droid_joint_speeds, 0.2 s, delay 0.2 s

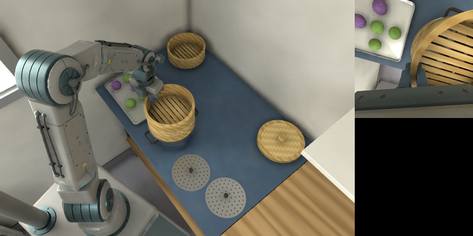R joints -36 18 -22 119 9 45 2, 460 121 178, 0 0 -100, 10 -99 0, 9. Torso joints 540. Camera 67 -350 1042, 38 34 -86, 59 -81 -5

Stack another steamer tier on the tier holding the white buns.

[0.00, 0.00, 0.00, 0.00, 0.00, 0.00, 0.00, 0.76, 0.000]
